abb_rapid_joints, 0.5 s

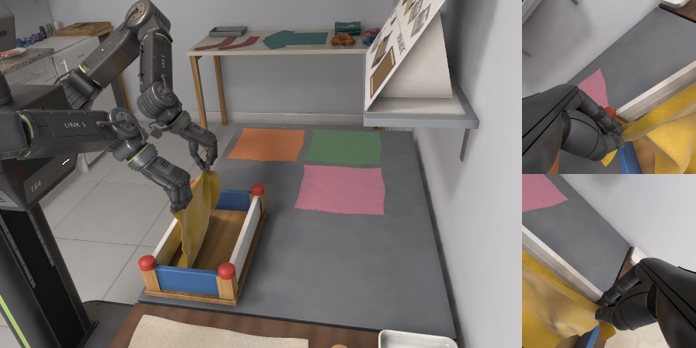R joints 129 32 -122 118 77 -62 89, 499 -82 211, -2 0 -100, 100 1 -2, 0, tips 13 34 105, 18 45 106, 4 42 104, -11 38 102, -23 40 92. L joints 133 28 -129 120 77 -63 102, 495 101 196, -1 0 -100, -98 -19 1, 0, tips 14 -31 104, 19 -42 106, 2 -37 105, -11 -38 103, -24 -40 92. Torso joints 644. Base. Camera 859 -742 713, -22 83 -52, 97 21 -7
T_ROB_R: MoveAbsJ [129.1,31.6,-121.9,118.4,76.7,-62.0,89.0], vmax, fine, tool0;
T_ROB_R: g_MoveTo 0.0;
T_ROB_R: Set_thumb [13.1,33.8,104.8];
T_ROB_R: Set_index [17.7,44.6,106.2];
T_ROB_R: Set_middle [4.4,41.8,104.5];
T_ROB_R: Set_ring [-10.6,37.8,102.2];
T_ROB_R: Set_little [-23.2,39.8,91.9];
T_ROB_L: MoveAbsJ [132.8,28.3,-128.6,120.1,76.8,-63.3,102.4], vmax, fine, tool0;
T_ROB_L: g_MoveTo 0.0;
T_ROB_L: Set_thumb [13.9,-31.1,104.3];
T_ROB_L: Set_index [18.9,-42.3,105.6];
T_ROB_L: Set_middle [2.4,-37.5,104.9];
T_ROB_L: Set_ring [-10.7,-38.4,102.5];
T_ROB_L: Set_little [-23.6,-39.6,91.8];
Set_torso [644.5];
Set_base [0.0,0.0,0.0];

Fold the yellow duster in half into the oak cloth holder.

T_ROB_R: MoveAbsJ [128.7,31.4,-122.2,118.4,75.1,-61.7,90.0], vmax, fine, tool0;
T_ROB_R: Set_thumb [17.2,64.5,88.4];
T_ROB_R: Set_index [16.2,25.3,97.2];
T_ROB_R: Set_middle [4.3,35.7,101.2];
T_ROB_R: Set_little [-22.7,39.7,91.8];
T_ROB_L: MoveAbsJ [131.2,29.1,-127.5,119.6,75.4,-63.9,101.7], vmax, fine, tool0;
T_ROB_L: Set_thumb [16.9,-60.0,90.0];
T_ROB_L: Set_index [15.0,-23.2,96.1];
T_ROB_L: Set_middle [4.7,-30.3,100.6];
T_ROB_L: Set_ring [-10.6,-39.0,102.5];
T_ROB_L: Set_little [-23.5,-39.5,91.8];
Set_base [-0.1,0.0,0.0];
